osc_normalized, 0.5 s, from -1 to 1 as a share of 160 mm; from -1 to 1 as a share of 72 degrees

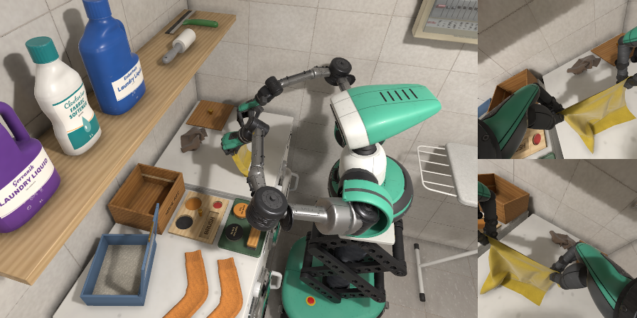R 526 -194 168, 0 21 -98, 100 0 0, 0, tips 16 39 125, 24 48 125, 8 48 126, -10 43 56, -22 41 51. L 526 -31 172, 0 -21 -98, -100 0 0, 0, tips 14 -40 125, 23 -49 125, 5 -49 126, -10 -43 56, -22 -42 51. Base. Camera 243 861 1043, 20 -69 -70, -96 -28 0

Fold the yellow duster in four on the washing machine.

[0.505, -0.003, -0.286, 0.000, 0.000, 0.000, 1.00, 0.000, 0.000, 0.000, 0.000, 0.000, 0.000, 0.000, 0.000, 0.000, 0.000, 0.000, 0.000, 0.000, 0.000, 0.000, 0.509, 0.000, -0.286, 0.000, 0.000, 0.000, 1.00, 0.000, 0.000, 0.000, 0.000, 0.000, 0.000, 0.000, 0.000, 0.000, 0.000, 0.000, 0.000, 0.000, 0.000, 0.000, 0.000, 0.000, 0.000]
